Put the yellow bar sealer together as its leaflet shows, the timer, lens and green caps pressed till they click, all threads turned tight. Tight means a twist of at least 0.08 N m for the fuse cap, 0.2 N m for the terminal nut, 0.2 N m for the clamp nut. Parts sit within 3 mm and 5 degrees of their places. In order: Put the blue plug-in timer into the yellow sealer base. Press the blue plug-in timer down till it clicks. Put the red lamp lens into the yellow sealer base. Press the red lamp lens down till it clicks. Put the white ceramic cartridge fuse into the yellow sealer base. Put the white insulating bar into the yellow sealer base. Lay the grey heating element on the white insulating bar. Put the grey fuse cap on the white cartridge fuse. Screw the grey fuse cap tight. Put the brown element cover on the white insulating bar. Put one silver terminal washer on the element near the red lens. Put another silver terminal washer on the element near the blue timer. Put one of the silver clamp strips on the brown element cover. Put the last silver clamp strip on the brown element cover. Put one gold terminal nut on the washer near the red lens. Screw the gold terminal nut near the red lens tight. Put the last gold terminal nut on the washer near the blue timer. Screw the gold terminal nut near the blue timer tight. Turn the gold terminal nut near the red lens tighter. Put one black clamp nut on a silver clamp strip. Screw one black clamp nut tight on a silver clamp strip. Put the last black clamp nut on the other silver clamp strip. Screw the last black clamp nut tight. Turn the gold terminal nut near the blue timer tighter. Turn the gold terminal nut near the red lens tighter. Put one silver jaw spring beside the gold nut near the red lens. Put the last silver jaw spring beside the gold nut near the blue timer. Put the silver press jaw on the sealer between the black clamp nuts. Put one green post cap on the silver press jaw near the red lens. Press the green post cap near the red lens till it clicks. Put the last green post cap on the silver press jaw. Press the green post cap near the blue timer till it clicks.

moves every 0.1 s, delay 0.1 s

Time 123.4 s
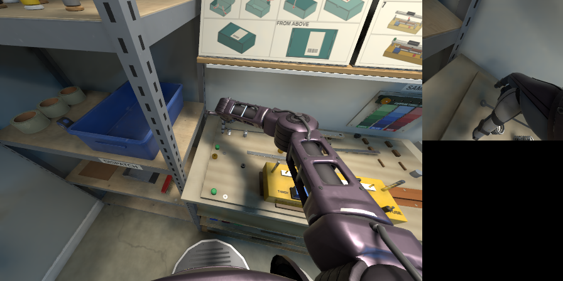C549 R521624383500600500537500593061t513490603i513589604m505537562r492534556l482533550e555563309

R515477497500497500500t500511495i500484490
R526481495500494500500t500513489i500487487
R540489494500492500500t500511488i501490491e541490488
R549495493500491500500t501512491i501490496e544493485
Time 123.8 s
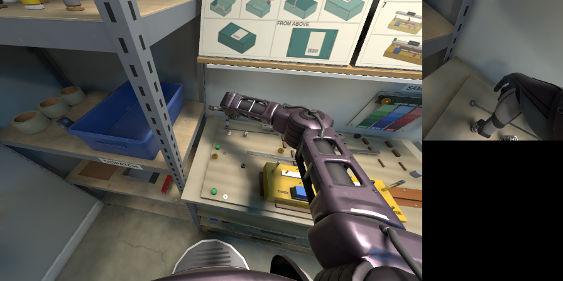C549 R529616382500600500532500595036t513505597i513570594m505537562r492534556l482533550e566559307

R553501492500490499500t501511495i501490499e545496480
R550504492500491500500t501510498i501488500e539500481
R541507493500493500500t501511499i501495500
R528509495500495500500i501495500
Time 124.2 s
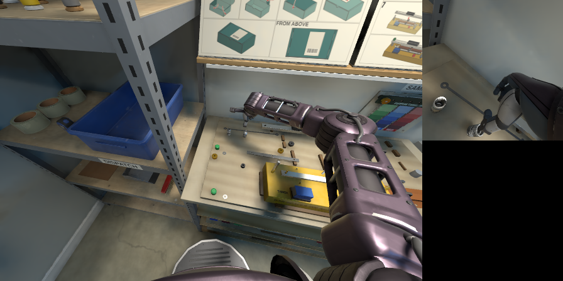C549 R549617379500600500520500598017t514517591i514557592m505537562r492534556l482533550e581558300

R514506497i500497500
R504503499t500499500
Rt499496500i500495499m500500498r500500498l500500498
Rt500501500i500499500m500500501r500500499l500500499
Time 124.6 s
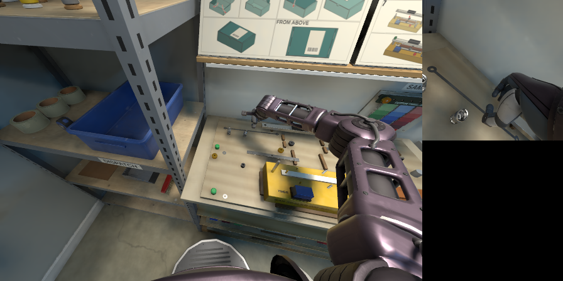C549 R554619379500600500517500599010t514523590i515554592m505537562r492534556l482533550e583559298

R499499499500499500500t500500499i500499500m500500501
Rt500503499i500498499m500500499r500500499l500500499
Rt500500499i500500499m499500500r500500501l500500501
Rt500502500i500498499m500500498r500500499l500500499
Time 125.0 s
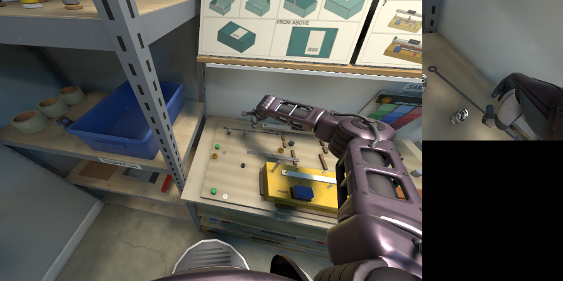C549 R554619379500600500516500599008t514523590i515552591m505537561r492534554l482533549e583559298

Rt500500501i500501500m500500501r500500501l501500501
Rt500502500i500499500m500500499r500500499l501500499
Rt500501501i499502501m500500501r500500501l500500501
Rm500500501l500500501
hold
R500503499i500501500
R500510499500501500500
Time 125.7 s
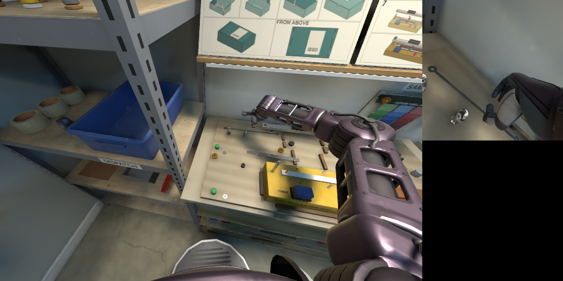C549 R554619379500600500516500599007t514525591i515553592m505536562r492534555l482533550e583559298

R500518499500502500500
R500522499
R500521499
R499516499
